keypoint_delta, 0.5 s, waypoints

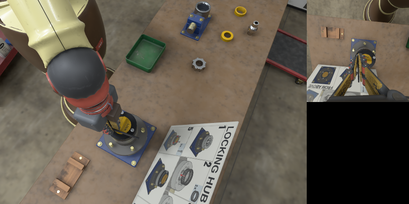R -113 544 162, 0 100 -2, 34 2 94, 4. Camera 726, 1 91 40, 100 -1 0

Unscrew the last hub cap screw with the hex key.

R498501507523500511477499492
